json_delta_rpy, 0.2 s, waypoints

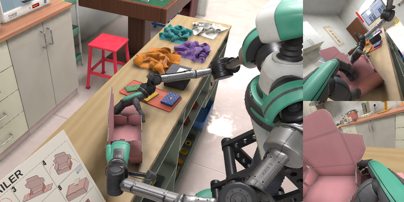R 567 -91 40, -4 82 -57, 100 5 0, 96, tips 14 -22 117, 21 114 120, 4 112 122, -12 107 121, -28 105 101. L 537 158 84, 7 -53 -84, -10 84 -54, 24, tips 15 -28 124, 24 -66 125, 7 -68 126, -10 -40 66, -22 -39 59. Base. Camera 410 885 873, 5 -80 -59, -99 -10 5

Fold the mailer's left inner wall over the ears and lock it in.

{"right": {"position": {"x": 0.1, "y": 0.0, "z": 0.0}, "rotation": {"roll": 0.0, "pitch": 0.1, "yaw": -0.1}, "thumb": {"thumb_x": 0.7, "thumb_y": 0.3, "thumb_z": 0.3}, "index": {"index_x": -0.5, "index_y": -2.9, "index_z": 1.3}, "middle": {"middle_x": 0.0, "middle_y": 0.7, "middle_z": 0.0}, "ring": {"ring_x": -0.1, "ring_y": 0.7, "ring_z": 0.0}, "little": {"little_x": -0.1, "little_y": -0.1, "little_z": 0.1}}, "left": {"position": {"x": -0.5, "y": -14.2, "z": -3.5}, "rotation": {"roll": -5.2, "pitch": -0.4, "yaw": -2.0}, "thumb": {"thumb_x": 0.1, "thumb_y": -0.1, "thumb_z": 0.0}, "middle": {"middle_x": 0.0, "middle_y": 0.9, "middle_z": -0.1}, "ring": {"ring_x": 0.0, "ring_y": -0.1, "ring_z": 0.1}, "little": {"little_x": 0.2, "little_y": 0.2, "little_z": 0.0}}}
